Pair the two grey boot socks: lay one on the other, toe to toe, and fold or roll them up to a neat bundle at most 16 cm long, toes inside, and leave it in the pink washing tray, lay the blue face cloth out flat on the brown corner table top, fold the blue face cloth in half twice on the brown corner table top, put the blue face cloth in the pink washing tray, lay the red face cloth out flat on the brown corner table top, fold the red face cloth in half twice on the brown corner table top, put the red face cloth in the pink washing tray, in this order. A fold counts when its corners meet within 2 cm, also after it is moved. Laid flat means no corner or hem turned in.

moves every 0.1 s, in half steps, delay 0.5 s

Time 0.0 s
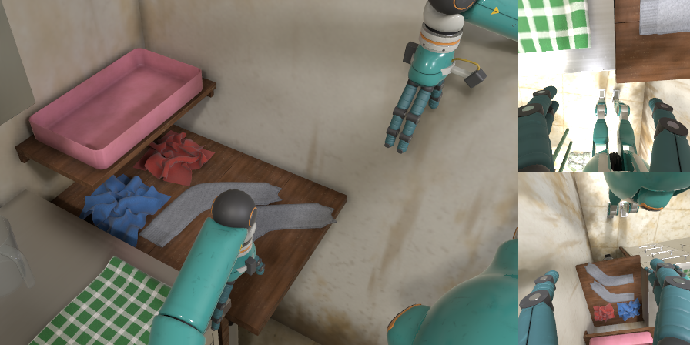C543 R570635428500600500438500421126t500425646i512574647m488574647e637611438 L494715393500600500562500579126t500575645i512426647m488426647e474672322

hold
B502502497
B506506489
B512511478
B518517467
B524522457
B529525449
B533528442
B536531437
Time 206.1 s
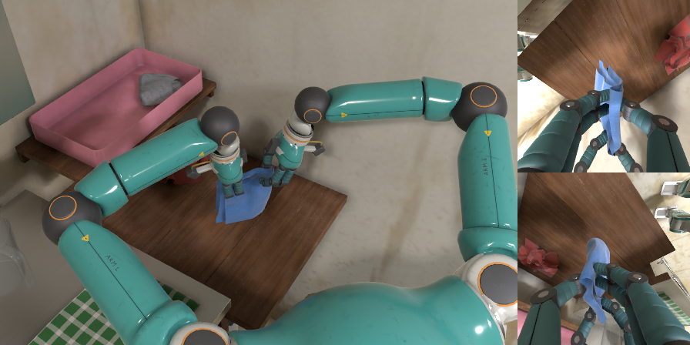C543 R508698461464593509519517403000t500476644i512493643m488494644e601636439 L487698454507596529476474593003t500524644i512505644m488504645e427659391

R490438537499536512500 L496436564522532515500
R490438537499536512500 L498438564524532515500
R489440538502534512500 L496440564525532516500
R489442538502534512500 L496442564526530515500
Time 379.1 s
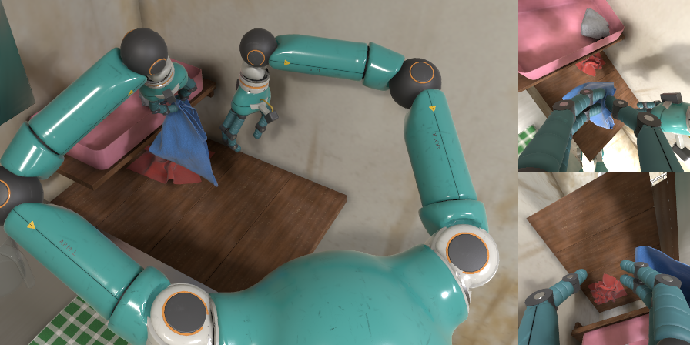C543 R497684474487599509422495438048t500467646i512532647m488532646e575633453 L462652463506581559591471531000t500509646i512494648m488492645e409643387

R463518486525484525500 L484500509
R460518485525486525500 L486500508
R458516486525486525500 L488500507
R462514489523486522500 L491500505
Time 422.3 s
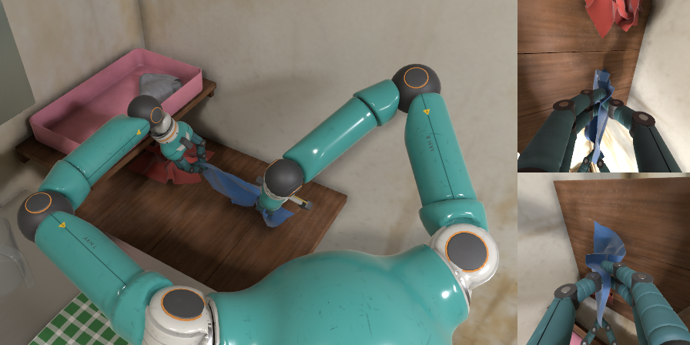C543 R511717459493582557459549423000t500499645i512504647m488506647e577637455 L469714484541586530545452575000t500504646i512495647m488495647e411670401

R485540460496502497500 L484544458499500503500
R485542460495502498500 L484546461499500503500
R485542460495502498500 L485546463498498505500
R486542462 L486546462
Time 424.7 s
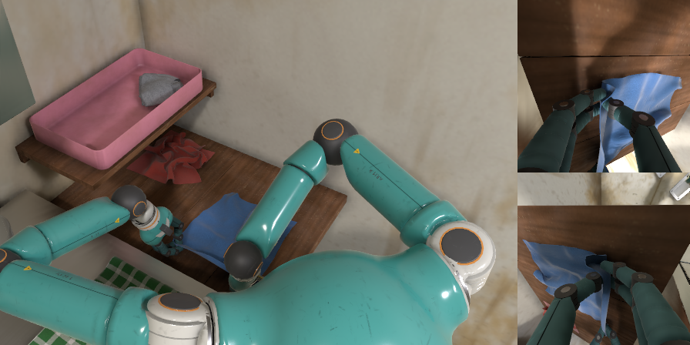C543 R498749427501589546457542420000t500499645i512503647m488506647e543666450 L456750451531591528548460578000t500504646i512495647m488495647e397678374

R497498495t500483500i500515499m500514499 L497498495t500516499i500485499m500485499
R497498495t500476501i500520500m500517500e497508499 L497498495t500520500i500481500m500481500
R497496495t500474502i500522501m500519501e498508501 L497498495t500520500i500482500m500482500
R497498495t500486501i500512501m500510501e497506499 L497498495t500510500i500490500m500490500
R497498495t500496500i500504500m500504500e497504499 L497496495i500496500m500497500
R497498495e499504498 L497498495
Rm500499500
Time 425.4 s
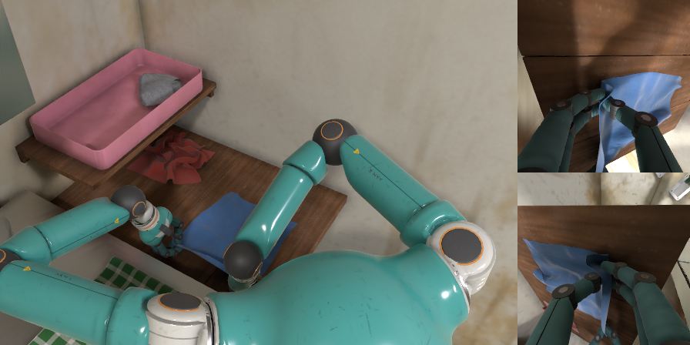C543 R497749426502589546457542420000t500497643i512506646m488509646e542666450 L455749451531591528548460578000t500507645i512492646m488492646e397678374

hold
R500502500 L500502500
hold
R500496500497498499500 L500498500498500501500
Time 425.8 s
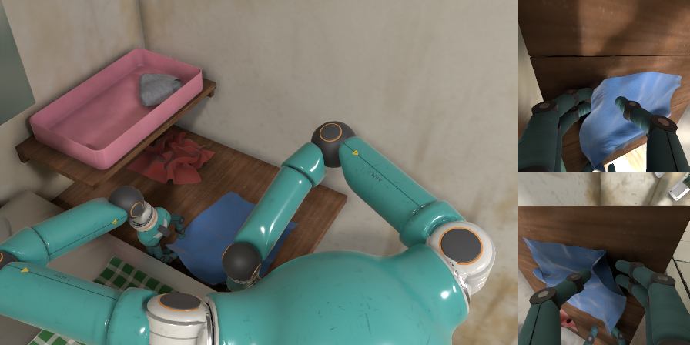C543 R497749425501589546457542420035t500473646i512525647m488525647e541668450 L455749450531591528548459578032t500525645i512476646m488476646e396677372

R501488502488496495500 L497490495493498508500
R502476504477494492500 L494480494491496516500
R504462507471484493500 L503466505493506522500
R507450512470472496500 L513456520499520523500
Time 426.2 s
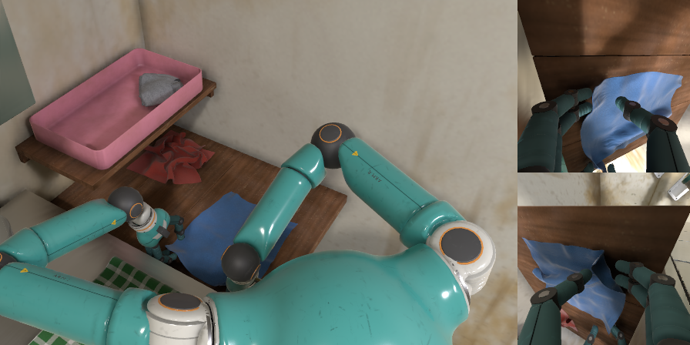C543 R497749425502589546457542420033t500474645i512525647m488524647e541668450 L454749449531591528548460578032t500526645i512476646m488476646e396677372

R509448518472466499500 L523452538507530521500e519480549
R510456519478462501500 L531456549512538518500
R508474519482464501500 L538476559514544517500
R507494517485468497500 L545496562512546518500
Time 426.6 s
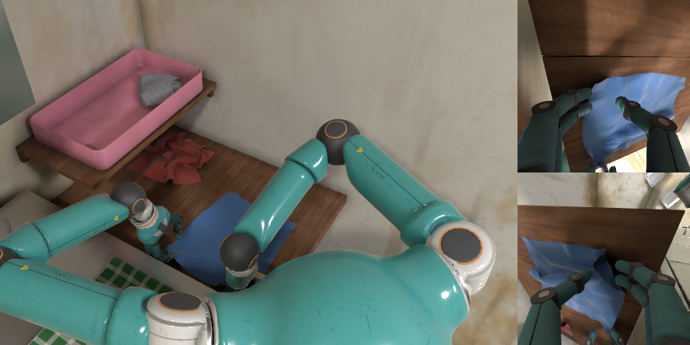C543 R497745425503594535462533414033t500475645i512525647m488524647e548666454 L453746448523594524550467580032t500526645i512475646m488476646e397674376

R507504517486472496500 L546508564512544518500
R506504515487472498500 L546508564512544518500
R506506515487472498500 L546510564512544518500
R506506515487472498500 L546510564512544518500
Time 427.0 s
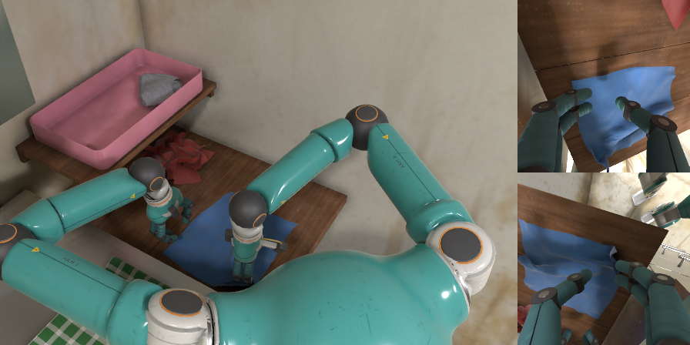C543 R499735428498598518483518403033t500475645i512525647m488524647e560663458 L458737456515596525570472566032t500526645i512475646m488476646e401672384

R505506518487472498500 L546510564511544517500
R507506517487472498500 L546510564511542517500
R506506515489474497500 L543510563512542518500
R506506515489474497500 L541508560511540517500
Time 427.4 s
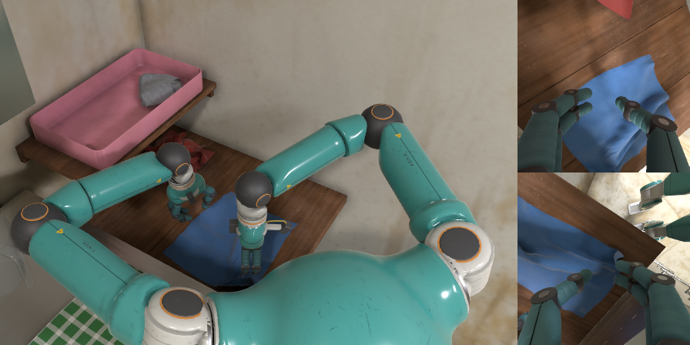C543 R500735432497600505509506401033t500475645i512525647m488524647e568666461 L469737472510595529593480531032t500526645i512475646m488476646e413675402

R505504513489476497500 L536506551510536515500
R504504512492480498500 L531506545509532513500
R502504508495484498500 L525506534507524510500
R503502505495488498500 L519504526506518506500
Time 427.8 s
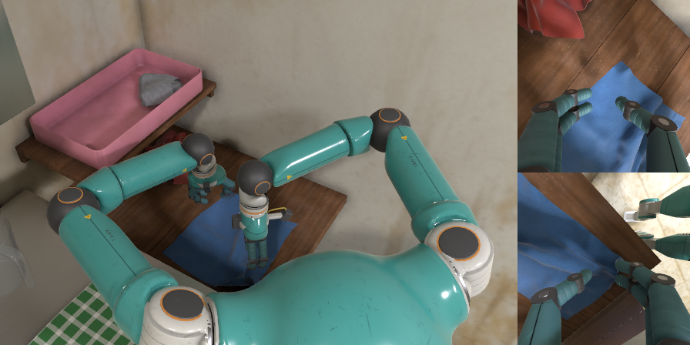C543 R502736435499600495530496405033t500475645i512525647m488524647e572669462 L479740486508594534600492498032t500526645i512475646m488476646e424677413

L509500513
L502500504501502502500
hold
hold
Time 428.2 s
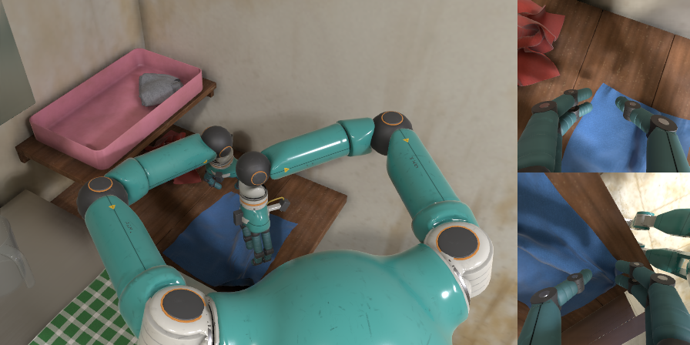C543 R503738438502599488545488412033t500475645i512525647m488524647e573671463 L487741497508592539596504471032t500526645i512475646m488476646e433678419

R497512499t500504500i500496500m500496500 L502504499t500496500i500503500m500504500
R497524499t500512500i500488500m500488500 L503506501t500488500i500511500m500512500
R499530498t500512500m500488500 L503508501497500499500
R499530498t500506500i500495500m500496500 L502506499496500500500t500490500i500511500m500507500
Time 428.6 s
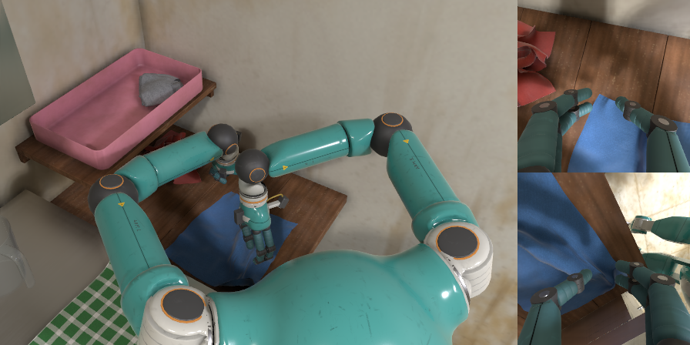C543 R503738438503599487549487414033t500475645i512525647m488524647e573671463 L489742500508591540594507466032t500526645i512475646m488476646e435679420

R497530495t500505498i500496498m500495498 L504508498i500505500m500505500
R495528491t500503500i500497500m500497500e493510499 L502510499498500501500t500499500i500501500m500501500
R498524483t500505499i500496499m500495499e492508498 L500512500t500496498i500502499m500504499
R498518476t500509497i500493498m500492498e490508499 L500512500t500499500i500502500m500502500
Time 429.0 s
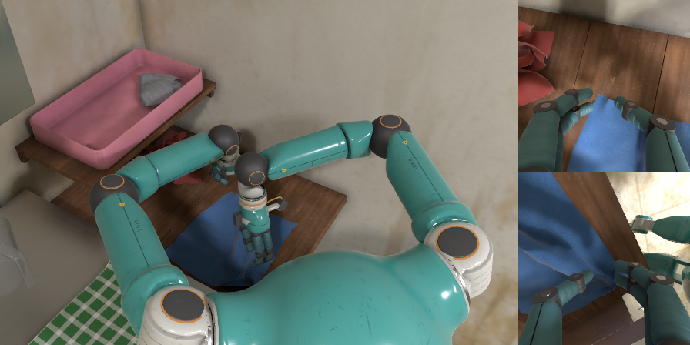C543 R503741438503599487549487414020t500481646i512519647m488518647e572674463 L489743500508592540594507466020t500519645i512481646m488482647e436679421

R497512472t500500501i500498500m500499500 L503510501t500496499i500503499m500503499e503498501
R497510470t500502500i500498500m500498500 L502512499t500493497i500505498m500505498
R499504469t500496502i500502502m500503502 L501504502t500501501i500500501m500500501
R501506468i500501501m500502501 L499512498i500499501m500499501
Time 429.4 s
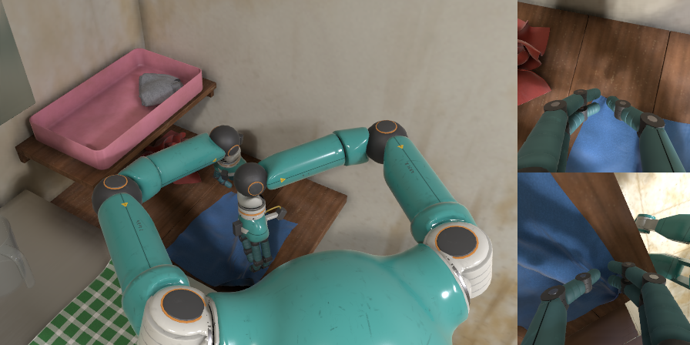C543 R502747437503599487549487414009t500487645i512513646m488512646e571676462 L489744500507592538594507466007t500512645i512488646m488488647e437680421

R501502468 L500508500
R502502470 L500506500m500499500
R501500472 L500506500m500499500
R500500479 L500506500
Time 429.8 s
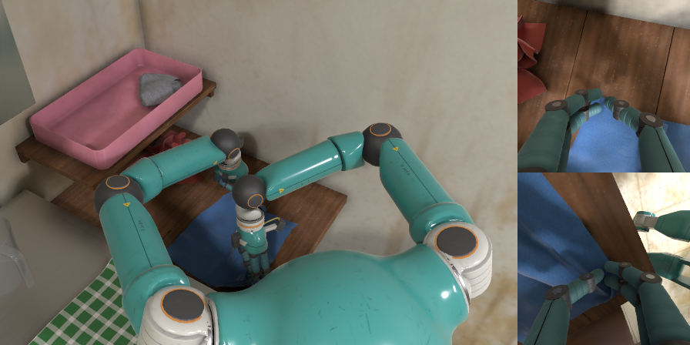C543 R502750431503599487549487414001t500491645i512509645m488508646e569677462 L490746500507592538594507466001t500509644i512490645m488491646e437680421

R501500488
hold
hold
hold
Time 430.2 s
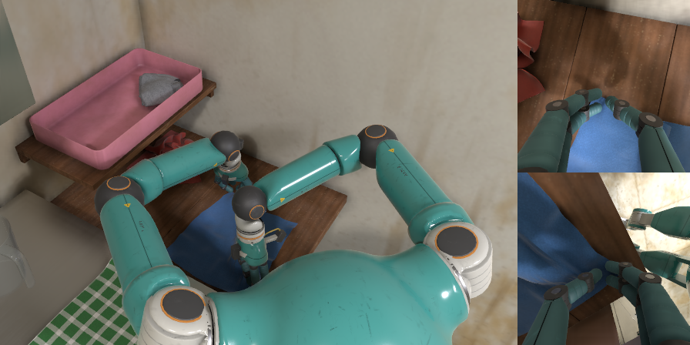C543 R502751424503599487549487414004t500489645i512510646m488510647e566678461 L490748500507592537594507466004t500511646i512490646m488490647e437681421

R500502500 L500504500
R501508497 L500510500
R501510497 L499512498
R501510497 L499508498
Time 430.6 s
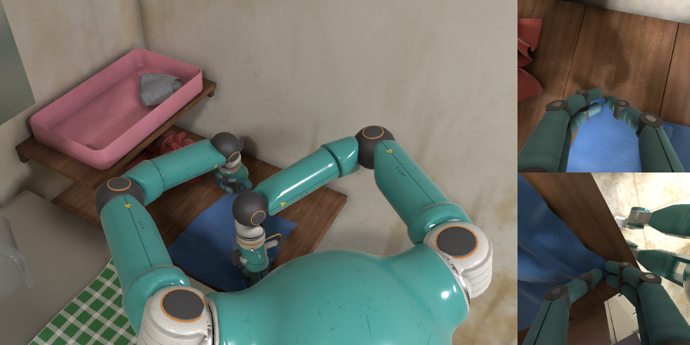C543 R502751421503599487549487414005t500489645i512510646m488510647e565678461 L490749500507592537594507466004t500511646i512489646m488490647e437681421

R499508498
R500504500 L500502500
R500502500
R500504500
R500504500 L500502500
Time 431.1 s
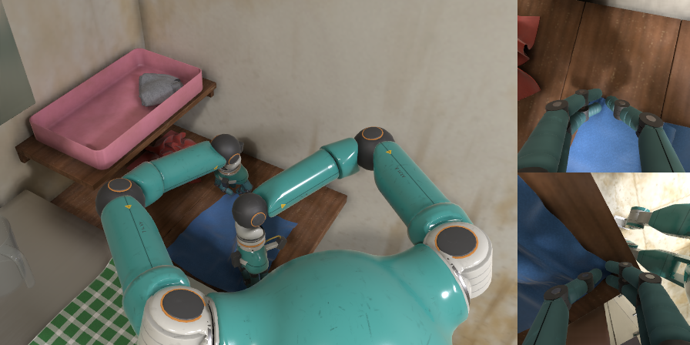C543 R502752421503599486549487414005t500489645i512510646m488510647e565679461 L490751499507592537594507466004t500511646i512489646m488490647e438682421

Rt500499501
R502504499t500498501
hold
hold
Rt500497501 L500500500
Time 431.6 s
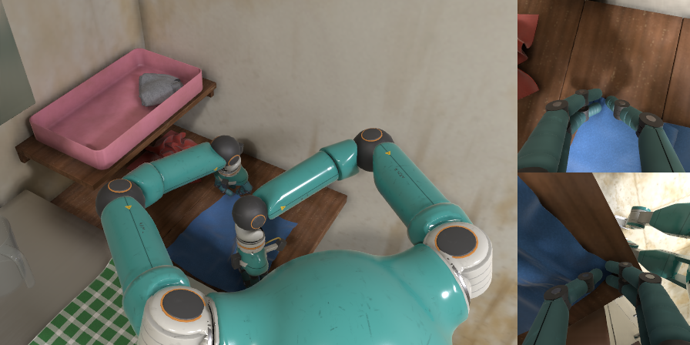C543 R502753420503599487549487414004t500490645i512510646m488510647e565680461 L490751499507592537594507466004t500511646i512489646m488490647e438683421

L500502500
hold
R500502500t500497502 L500502500
hold
Rt500497502
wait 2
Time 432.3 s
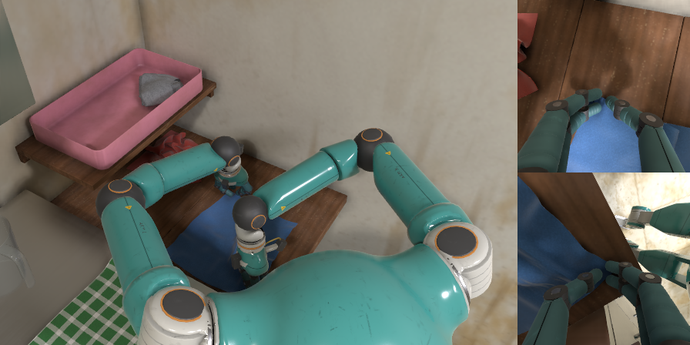C543 R502753420503599487549487414004t500489645i512510646m488510647e565680461 L490752499507592537594507466004t500511646i512489646m488490647e438683421

Rt500496501
L498502501
hold
L500502500
Rt500496502
hold
hold
R500502500
L500504500
hold
Rt500496501
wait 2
R502502499 L496502505
R504502498500502500500 L488502511m500499501
R507504496 L482502517
R509504495 L478502519497500499500
R509504495499500498500t500499501 L479502516m500497502
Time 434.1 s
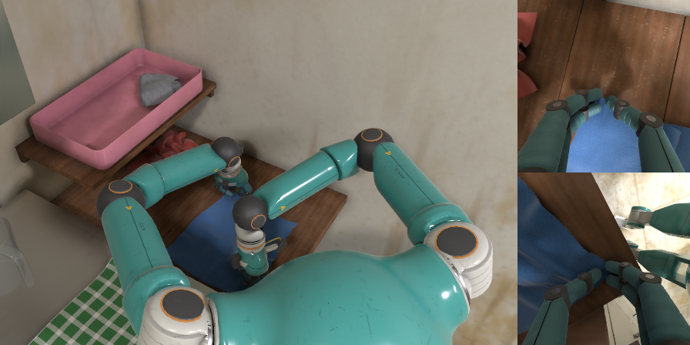C543 R502753420503599487549487414006t500488645i512510646m488510647e565680461 L490752499507592538594507466004t500511646i512489646m488490646e438683421

R509504495 L483502514m500496502
R507504496t500501501 L488502511
Rt500501500 Lm500495502
Rt500502500
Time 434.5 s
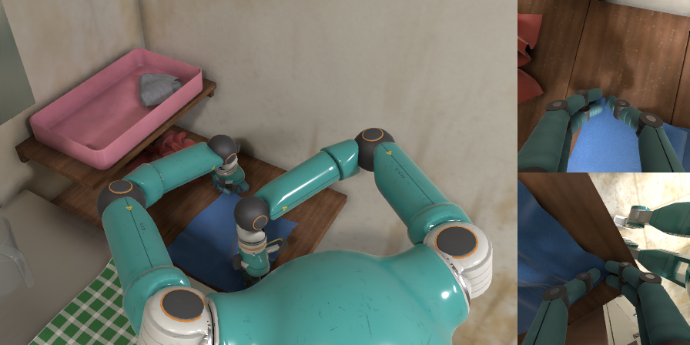C543 R503753420503599487548487413008t500486646i512510646m488510647e566680461 L487752502507593537594506465003t500511646i512489646m488492646e438683421

Lm500494502
Rt500502500
R503490501499502498500t500493499i500508500m500509500 L497490499500498500500t500508500i500492500m500485502
R506464506499508498500t500482499i500517500m500517500 L494464494497492499500t500517500i500484500m500474501
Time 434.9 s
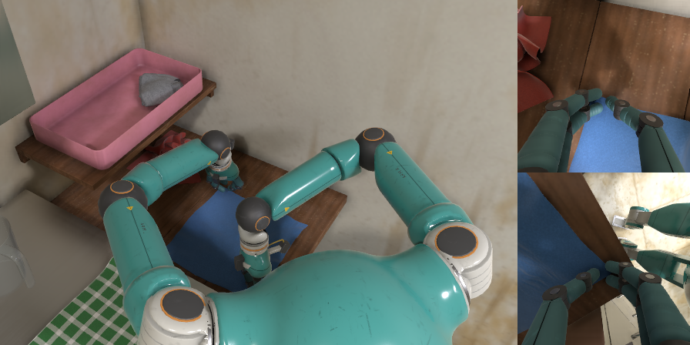C543 R504753419503599487548487413008t500486647i512510646m488510647e566680461 L484752504508593536594506466003t500511646i512489646m488492646e439684422

R508452514502516499500t500477499i500523500m500523500 L490450485496478497500t500523500i500478500m500473499
R511462524504526498500t500483500 L484460475491464496500m500485499
R513478532504534498500t500492500 L481478469487456493500i500489500m500495499
R514490534504538500500i500504500 L478488468487452493500m500501500
R514496534504538500500m500501500 L478498467487450493500
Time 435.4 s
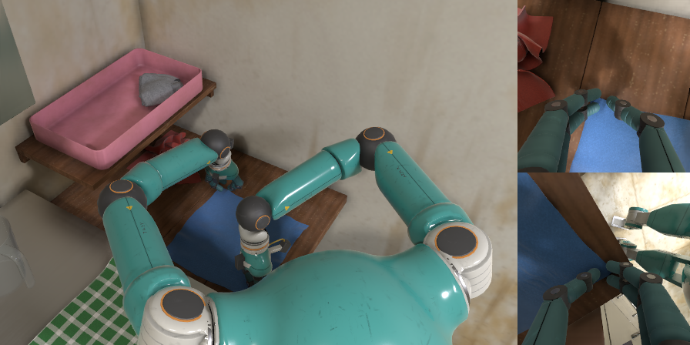C543 R504751419504599486547486413012t500484646i512513646m488514647e566680461 L483751504507593536594506467013t500515646i512486646m488483648e438683422

R514498534504536498500 L478498467487450493500
R514498534504536498500 L478500467486452494500
R514498534505538497500 L478500467486452494500
R514498534505538497500 L478500467487452493500
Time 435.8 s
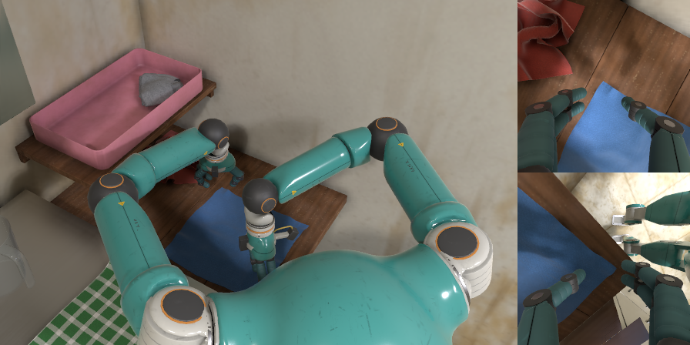C543 R506744425501599489527489404052t500465646i512533647m488533647e571674462 L479743498501595530600501494052t500535646i512467646m488464647e435678420

R512498535505536497500 L476498468487452493500
R514498534504536500500 L476498468485452492500
R514498534504534500500 L476498468487452493500
R512498530504532498500 L479500470488456495500
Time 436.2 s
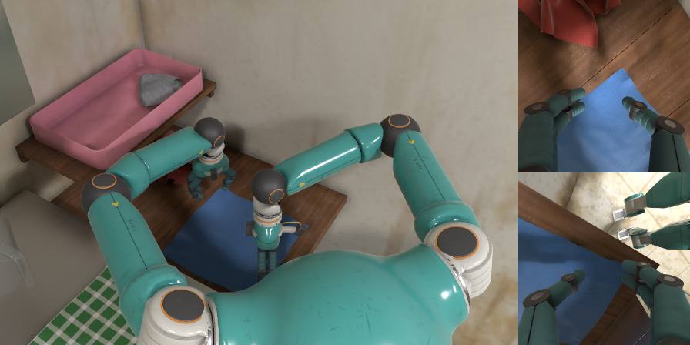C543 R510743432500600491498491400052t500465646i512534647m488534647e578672463 L474743491496598520595497532052t500535646i512466646m488466647e432677419

R509498525504528498500 L481500474488462495500
R509500520504524498500 L485500481491470496500
R507500517502518499500 L487500484494476497500
R504500512502512499500 L492500489496484497500
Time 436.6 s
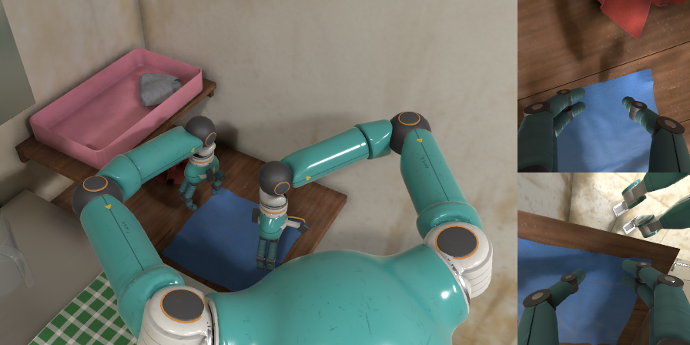C543 R513742440499600495470495405052t500465646i512534647m488534647e583671464 L469742483496600508576497564052t500535646i512466646m488466647e429676417

hold
hold
hold
R502514504 L502514499
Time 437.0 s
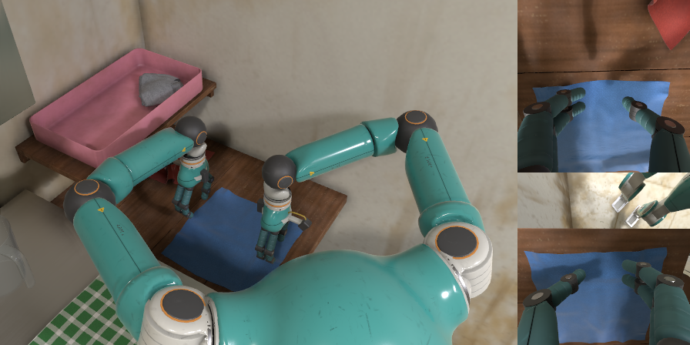C543 R515742446499600498450498413052t500465646i512534647m488534647e586670464 L465742477499600500554501584052t500535646i512466646m488466647e425677414

R504538512501498502500 L502538499500498500500
R506552515 L503554496498496501500
R505548513500496500500 L501550497
R503534510 L502534499500498500500
R502518504 L502518499
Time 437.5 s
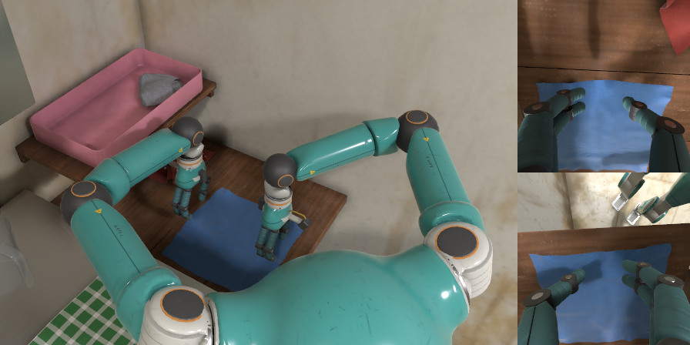C543 R515742447500600499448499414052t500465646i512534647m488534647e587671464 L464742477499600500552501585052t500535646i512466646m488466647e425677414

R500508500 L500504500
L499502498
hold
L500504500
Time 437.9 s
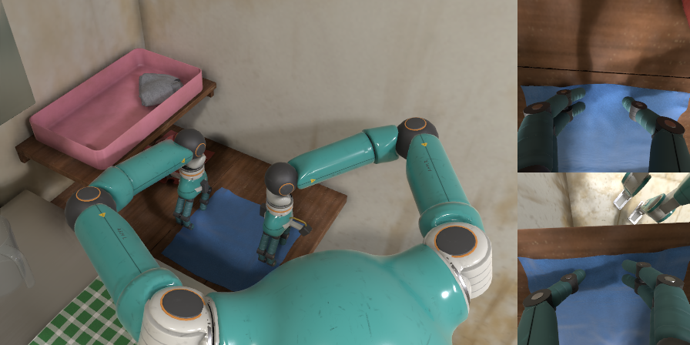C543 R516752449499600499450499413052t500465646i512534647m488534647e588677464 L465752476499600499550502586052t500535646i512466646m488466647e426682414

hold
hold
Rt500505500i500495500m500495500 Lt500495500i500505500m500505500
hold
Rm500495500 Lt500495500m500505500
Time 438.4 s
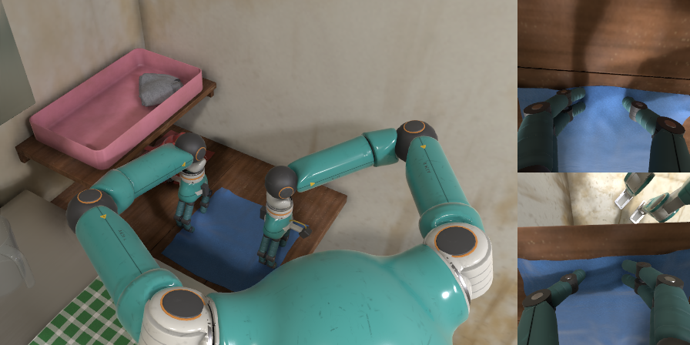C543 R516753450499600499450499413052t500465645i512534647m488534647e587677464 L465753476499600499550502587052t500535646i512466646m488466647e426682414

R500504500t500505500i500495500m500495500 Lt500495500i500505500m500505500
Rt500505500i500495500m500495500 Lt500494500i500505500m500505500
Rt500505500i500495500m500495500 Li500505500m500505500
Rt500505500i500495500m500495500 Lt500494500i500505500m500505500
Rt500505500i500495500m500495500 L498502501t500494500i500505500m500505500
Rt500505500i500495500m500495500 L498502501498500501500t500494500i500505500m500505500
